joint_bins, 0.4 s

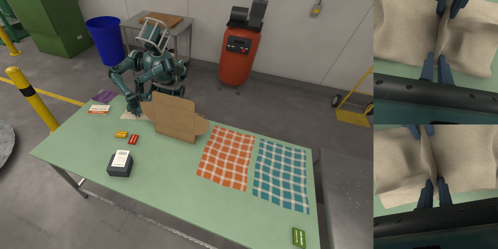R joints 101 -2 -106 59 -64 91 42, 485 34 835, -19 -6 -98, -27 96 -1, 12. L joints 129 3 -123 114 97 -60 118, 397 10 836, 36 11 -93, 27 -96 -1, 10. Torso joints 245. Base. Camera 1314 737 1857, -64 -23 -74, -36 93 2

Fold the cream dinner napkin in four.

129 129 128 130 128 128 129 19 129 129 129 129 129 127 128 15 128 128 128 128
